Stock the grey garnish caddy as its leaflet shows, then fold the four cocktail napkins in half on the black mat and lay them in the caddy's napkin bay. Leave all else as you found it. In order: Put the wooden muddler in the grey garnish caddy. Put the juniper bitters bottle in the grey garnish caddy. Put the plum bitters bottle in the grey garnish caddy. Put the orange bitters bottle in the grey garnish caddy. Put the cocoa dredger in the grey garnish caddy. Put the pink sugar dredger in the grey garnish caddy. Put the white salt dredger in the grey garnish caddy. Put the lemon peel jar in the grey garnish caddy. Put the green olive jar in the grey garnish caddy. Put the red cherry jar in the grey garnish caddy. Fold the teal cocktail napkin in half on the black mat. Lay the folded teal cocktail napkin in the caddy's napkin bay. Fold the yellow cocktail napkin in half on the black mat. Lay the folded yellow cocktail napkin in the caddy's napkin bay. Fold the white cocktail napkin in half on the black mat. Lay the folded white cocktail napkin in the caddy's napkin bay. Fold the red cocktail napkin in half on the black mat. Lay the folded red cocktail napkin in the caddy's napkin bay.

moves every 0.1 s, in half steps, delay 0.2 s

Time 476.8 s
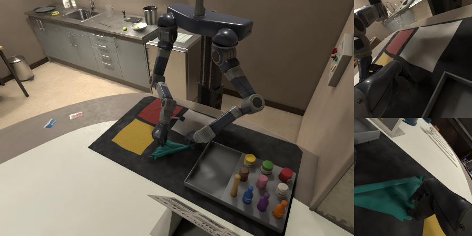C543 R472746460500600500451499413010t515523624i516552626m506544574r490540566l478539560e460701558 L519744455499600501551501414000t507449622i519463620m506454563r490457556l478458551e592683471

Rt502515497i502488495m500500497r500500497l501501498
R499508504t503524493i504481490
Rt503523493i504482490m500500497r500500497l501500497
Rt503523493i504482490m500500497r500500497l500500498
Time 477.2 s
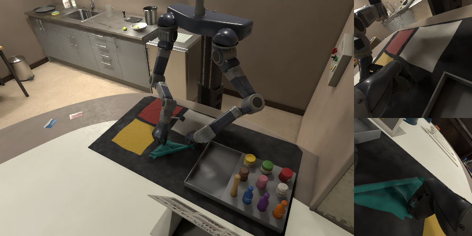C543 R473747460500600500451500413000t515528623i518543623m506544572r490540564l479540558e460701558 L519744455499600501551501414000t507449622i519463620m506454563r490457556l478458551e592683471

Rt503523493m500500497r500500497l500500498
Rt503524492i504481489m500500497r500500497l500500498
R497506504t503526492i504479488m500500497r500500497l500501498
Rt503526491m500500497l500501498
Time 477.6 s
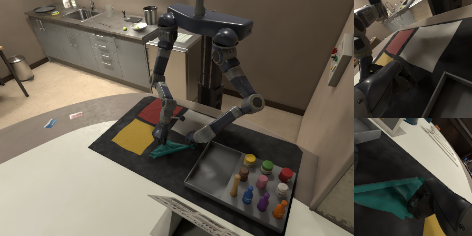C543 R473747460500600500451500413000t514530623i518544623m506544568r490540560l479540555e460701558 L519744455499600501551501414000t507449622i519463620m506454563r490457556l478458551e592683471

Rt503526491m500500497r500501497l500501498
Rt503527491m500500497l500501498
Rm500501498l500501498
R497506504r499501499
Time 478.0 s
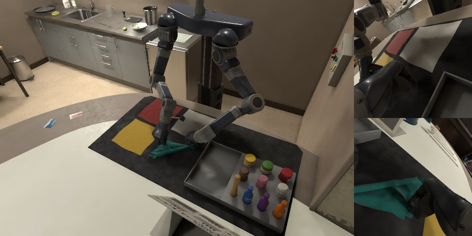C543 R473747460500600500451500413000t514530624i518544623m506544564r490541557l478541552e460701558 L519744455499600501551501414000t507449622i519463620m506454563r490457556l478458551e592683471

Rm500501499
R498506502r499502499
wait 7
R497502504
R497496504
R497490504
R499482504
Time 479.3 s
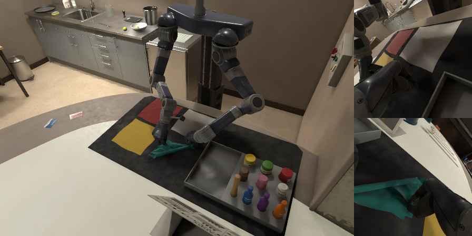C543 R473746460500600501451500413000t514531624i518545623m506545563r490543556l478542551e460701558 L519744455499600501551501414000t507449622i519463620m506454563r490457556l478458551e592683471

R501478504
R502478502
R500480502
R500480502
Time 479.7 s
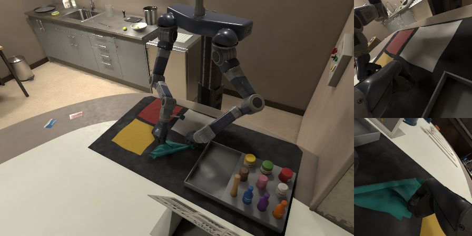C543 R473743460500600500451500413000t514531624i518545623m506545563r490543556l478542551e459701558 L519744455499600501551501414000t507449622i519463620m506454563r490457556l478458551e592683471

R500482502
R499486504
hold
hold
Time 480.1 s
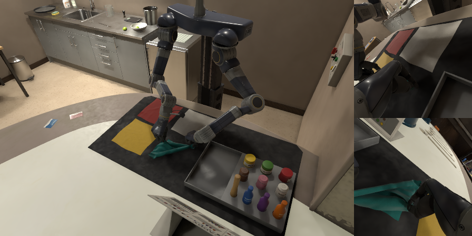C543 R473739460500600500451500413000t514531624i518545623m506545563r490543556l478542551e459701557 L519744455499600501551501414000t507449622i519463620m506454563r490457556l478458551e592683471

R502498502
hold
hold
hold
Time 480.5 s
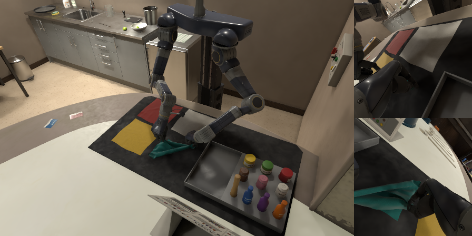C543 R473739460500600500451500413000t514531624i518545624m506545563r490543556l478542551e459701557 L519744455499600501551501414000t507449622i519463620m506454563r490457556l478458551e592683471

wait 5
R499498504
R499494506 L500492502
R500488508 L498482500
R500482512 L498472500
R501476514 L496466499
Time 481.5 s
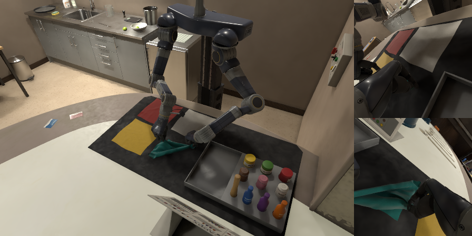C543 R473738460500600500451500413000t514531624i518545624m506545563r490543556l478542551e459701557 L519743455499600501551501414000t507449622i519463620m506454563r490457556l478458551e592683471

R501470516 L496460497
R501468516 L494456497
R501468516 L494454497
R501468516 L494456497e501480484
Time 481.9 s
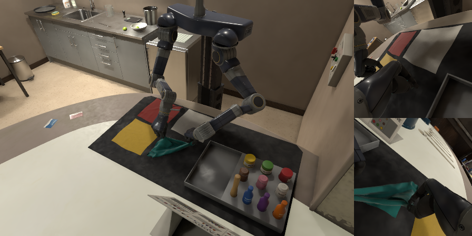C543 R473732463500600500451500413000t514531624i518545624m506545563r490543556l478542551e459701558 L518735454499600501551501414000t507449622i519463620m506454563r490457556l478458551e593680468

R501468516 L496456497e501478484
R501468516 L496454497e499480484
R501466514 L496452499500506500500e494478478
R501464514 L496450497500514500500
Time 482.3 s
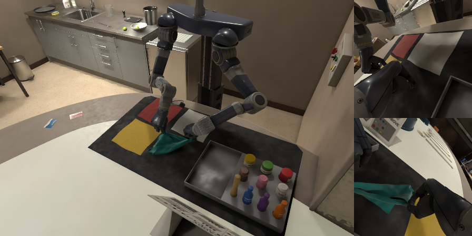C543 R473726466500600500451500413000t514531624i518545624m506545563r490543556l478542551e458701558 L517727452499600501551501414000t507449622i519463620m506454563r490457556l478458551e593677466

R501460514498500498500 L496446497500518500500
R501458514 L496444499500520500500
R499456514498500498500 L496444501500520500500
R502456513496500497500 L498444502500520500500e486452467
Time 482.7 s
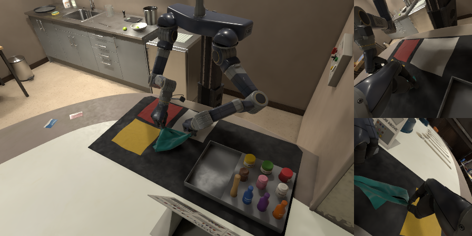C543 R474717469501600499451500413000t514531624i518545624m506545563r490543556l478542551e457700557 L517714451499600501542501409000t507449622i519463620m506454563r490457556l478458551e590670459

R502458513 L498442500500520500500e489434463
R502458513498500498500 L498444500500520500500e488434467
R500458512 L498448500502520500500e485440473
R500462510498500498500 L496452499502518500500e486440477
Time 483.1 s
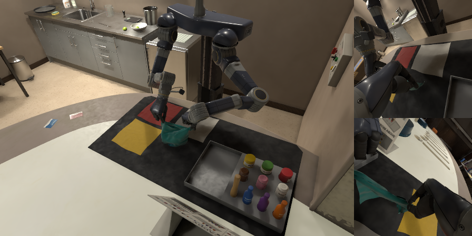C543 R474708471502600498451499413000t514531624i518545624m506545563r490543556l478542551e456699555 L516702451499600501527501404000t507449622i519464620m506454563r490457556l478458551e588658453

R500468510 L498458502500514500500e487444481
R500474510 L500466502500512500500e490448486
R500480508498500500500 L500474502500510500500e492460490
R501486504 L500480502500506500500e489468492
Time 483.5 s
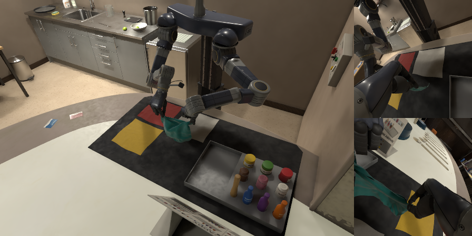C543 R474701472503600496451499413000t514531624i518545624m506545563r490543556l478542551e455697553 L515693450499600502516502401000t507449622i519464620m506454563r490457556l478458551e586649449

R499492504
L499496504
hold
hold
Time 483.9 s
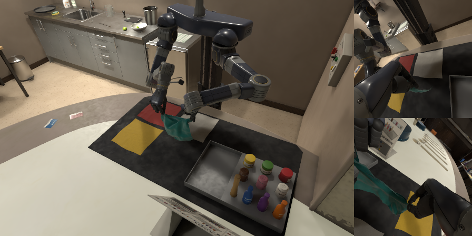C543 R474698473504600496451498413000t514531624i518545624m506545563r490543556l478542551e455696552 L515689450499600502511502401000t507449622i519464620m506454563r490457556l478458551e585642448

hold
hold
hold
hold
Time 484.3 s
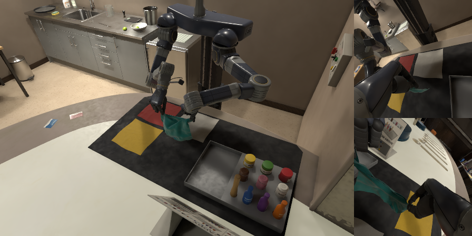C543 R474698473504600496451498413000t514531624i518545624m506545563r490543556l478542551e455696552 L515689450499600502511502401000t507449622i519464620m506454563r490457556l478458551e585642448

hold
hold
hold
hold
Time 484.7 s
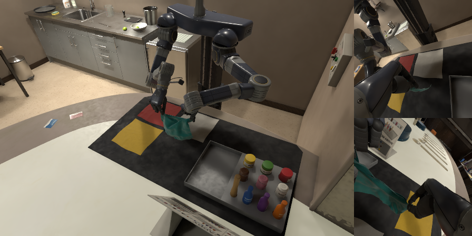C543 R474698473504600496451498413000t514531624i518545624m506545563r490543556l478542551e455696552 L515689450499600502511502401000t507449622i519464620m506454563r490457556l478458551e585642448

hold
hold
hold
hold
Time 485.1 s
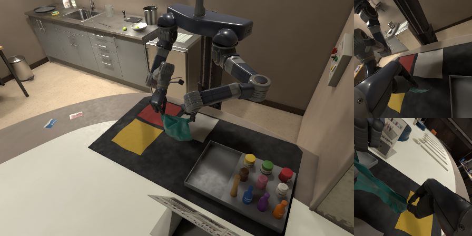C543 R474698473504600496451498413000t514531624i518545624m506545563r490543556l478542551e455696552 L515689450499600502511502401000t507449622i519464620m506454563r490457556l478458551e585642448

hold
hold
hold
hold
